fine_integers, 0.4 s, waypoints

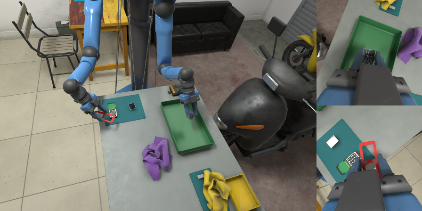R 647 58 898, -3 58 -81, 100 5 0, 50. L 502 522 936, 46 40 -79, 66 -75 0, 36. Base. Camera 1146 445 1741, -62 -11 -78, -28 96 8
64667,5831,89799,-18195,-19025,-5768,5033,50218,52202,93618,-25996,-9844,-8852,3603,0,0,0

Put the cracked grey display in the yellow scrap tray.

64667,5821,89796,-18220,-19013,-5776,4056,49899,68724,94238,-25465,-10523,-8744,3215,-9,-3,-3
